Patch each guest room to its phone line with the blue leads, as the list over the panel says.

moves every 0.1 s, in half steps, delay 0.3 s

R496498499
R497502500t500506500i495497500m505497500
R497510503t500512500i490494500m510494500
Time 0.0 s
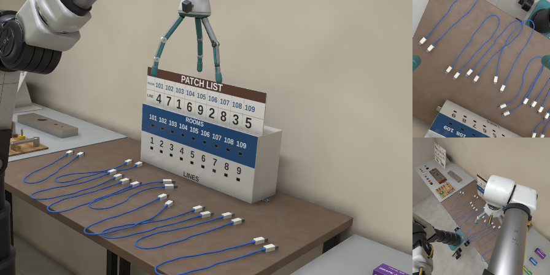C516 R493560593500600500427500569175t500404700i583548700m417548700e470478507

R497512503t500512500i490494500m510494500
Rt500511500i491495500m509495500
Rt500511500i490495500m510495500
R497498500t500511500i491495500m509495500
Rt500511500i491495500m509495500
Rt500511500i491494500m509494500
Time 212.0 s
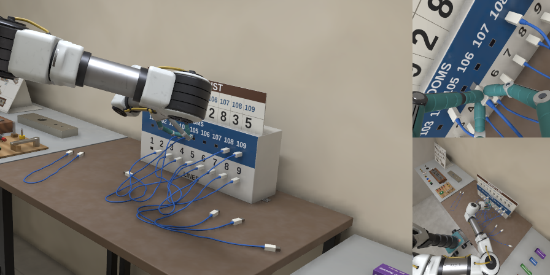C516 R494621658549566557457575450005t500497696i511504699m489504699e490563533

Ri464491483m536491483
Rt500505498
hold
hold
R502496504501502498500i463491482m537491482
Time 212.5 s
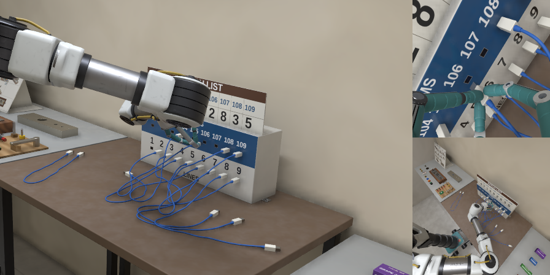C516 R499627659551565556456576452005t500497696i511504699m489504699e489566534

R505494509i462491482
R508494512503504497500m538491482
R508496512t500505499
R510496513
R511496514
R510496516t500504499i463492482
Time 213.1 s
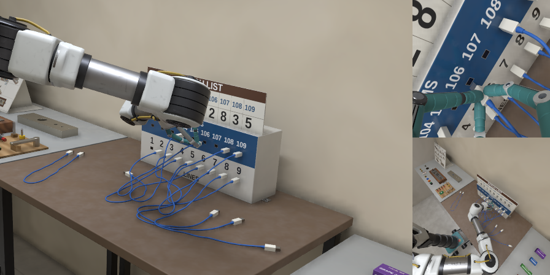C516 R500626661552564556456577453005t500497696i511504699m489504699e489566535

R511496514t500502499i464493483m536492483
R515494517t500501500i465493484m535493484
R518494519501500498500t500500501m534493484
R519494518t500501500m535492483
R517494517i464491483
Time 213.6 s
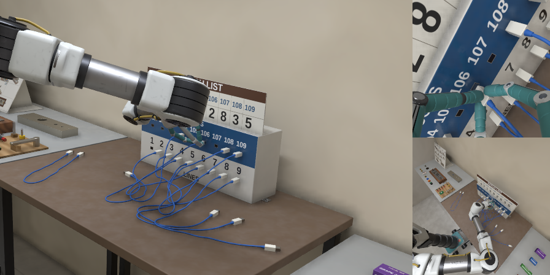C516 R502626663553564556456577453005t500497696i511505699m490505699e489566537

Rm535490484e501494506
Rt500502499i462488482m537488483
R498498499t500503499m538487482
R491500492500500500500i462487482
R489502491t500501500
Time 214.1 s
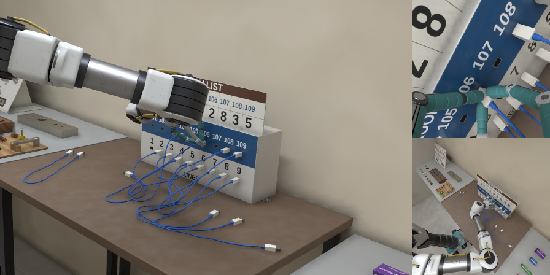C516 R504626665553564556456577453006t500498696i510508699m489508698e489566538

R489500494m539489482
hold
hold
R486486489t500503499i472489487m528489488
R481472476t500501500i489498497m510498497
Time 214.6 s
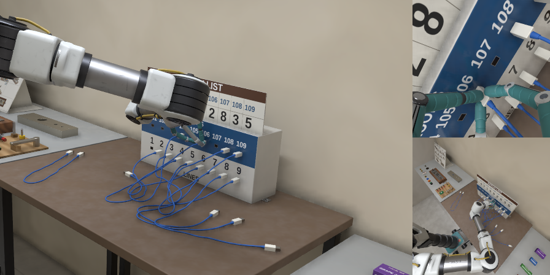C516 R503626664553564556456577453005t500496697i511505699m489505698e489566538

R475458451500496500500t500500499i500501500m500501500
R472450423499494502500t500499500i501502500m500502499
R489468393496492502500t500496500i504503500m497503500
R506492379496490502500t500487502i508505501m491506501
R521516370496488502500t500485502i508505501
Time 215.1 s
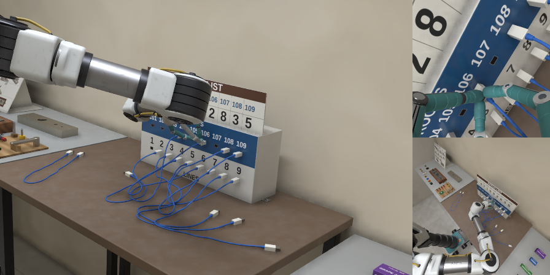C516 R501623660552564556457577453003t500496696i509504698m491504698e489565535

R523530367497488503500
R523538367497488503500t500495501i502502500
R525544368495488503500t500498501
R525546371495488503500i500501500
R524548372495486503500
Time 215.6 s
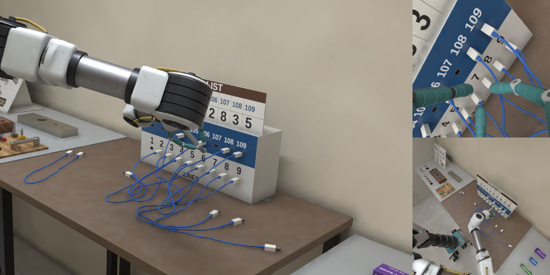C516 R503623635547566558459575448029t500480699i519510699m481510699e489560509

R522558378497486503500
R521568388497488503500
R517578413497488503500
R511578442496490502500
R505566465496490502500
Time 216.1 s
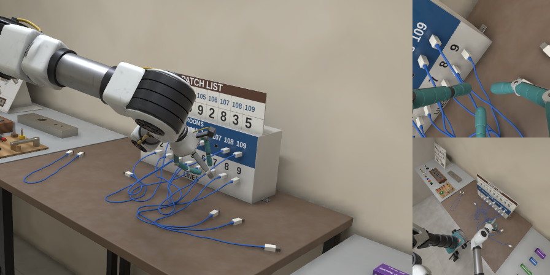C516 R508634610540569561462573443030t500479699i519511699m481510699e480556482

R501550480
R499528489499496502500
hold
hold
hold
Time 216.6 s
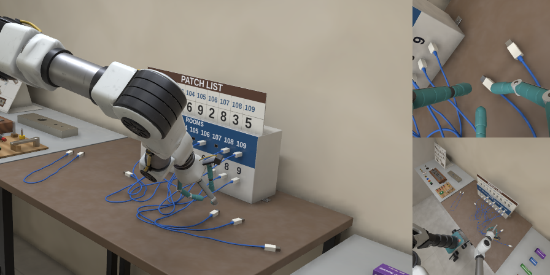C516 R510648599535570562465571439030t500479699i519511699m481510699e476555475

hold
hold
hold
R497494503
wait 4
R504510514
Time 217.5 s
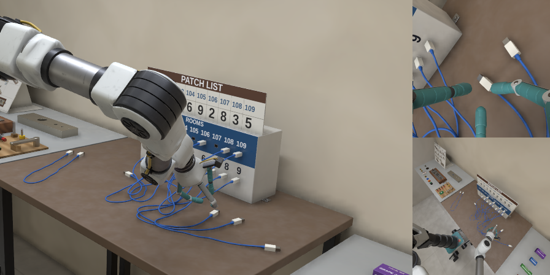C516 R510649599535571562465571438030t500479699i519511699m481510699e476555475

R513522526
R518534535
R519536536498502499500e522522543
R516536531
R513532526
R506530518500502500500
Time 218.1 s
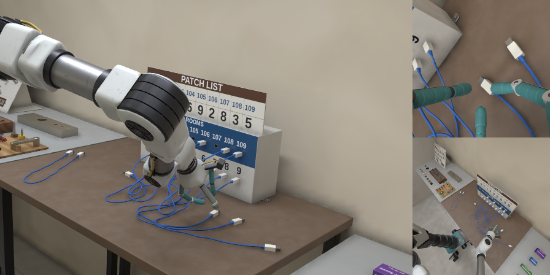C516 R512652602535571562465571439030t500479699i519511699m481510699e478558478

R504526511
R501520506
R499514502
hold
hold
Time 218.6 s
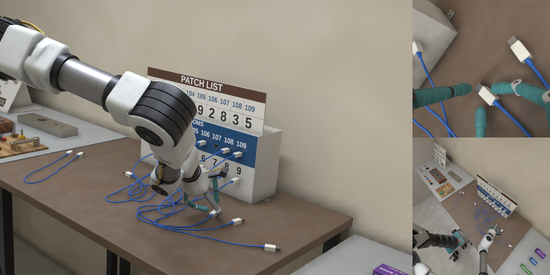C516 R515659607535571561464570439030t500479699i519511699m481510699e481562485

hold
R497498500
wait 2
R497500500
hold
Ri501501501
Ri501502501m500501501
R497498500m500502501
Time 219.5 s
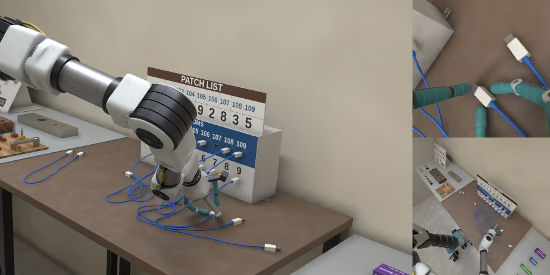C516 R515662607536571561464571439030t500479699i519510699m481510699e481563486

Ri501503501
Rt500503500i498501500m502500500
R497500500t500508500i492497500m507497500
R497502500t500504500i497500500m502500500
R497502500t500507498i490495497m509495497
Rt500515494i480489492m520489492
Rt500523490i471484486m530483486
Rt500519492i471486486m530486486
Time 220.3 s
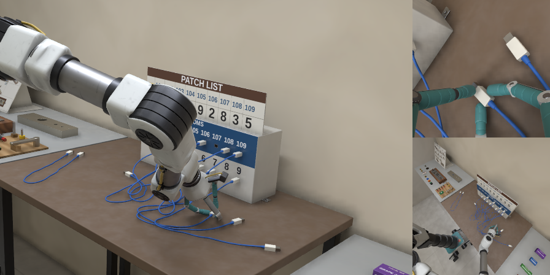C516 R515662607536571561464571439019t500485699i514507699m486507699e481563486

Rt500514495i470487486m530487486
Rt500512496i469487485
R497490500m530487486
R497478500m531488486
R497456500500502500500i469488485
